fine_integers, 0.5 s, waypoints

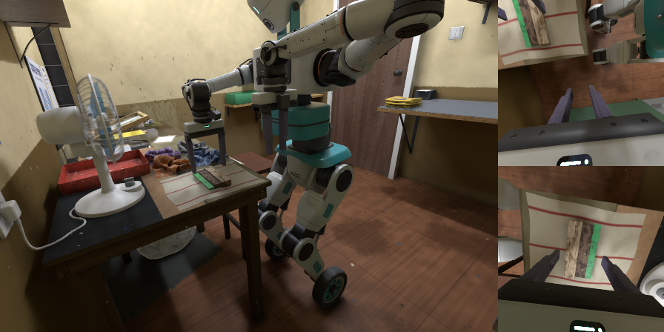R 426 -25 813, 1 0 -100, 100 0 1, 105. L 293 204 908, 0 0 -100, -100 0 0, 40. Base. Camera 714 744 1134, -47 -79 -38, -84 53 -6
42553,-2520,81340,22181,22178,34,10464,29257,20354,90778,22199,-22207,-19,4039,0,0,0

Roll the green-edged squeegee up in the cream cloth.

41638,-3046,82622,22188,22185,-3,10064,29202,19550,90268,22198,-22207,-20,3239,-19,1,0
